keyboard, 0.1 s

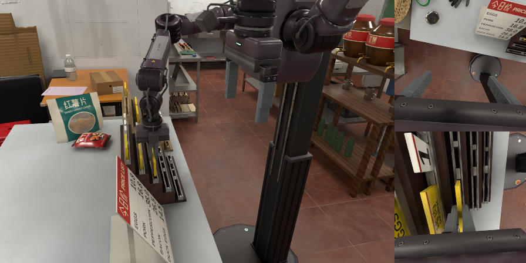R -139 566 894, 0 100 0, 97 0 24, 7. L 94 196 503, 0 100 0, -34 0 94, 110. Base. Camera 743, 2 46 89, 100 -3 0

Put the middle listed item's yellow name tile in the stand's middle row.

R> f3 x7
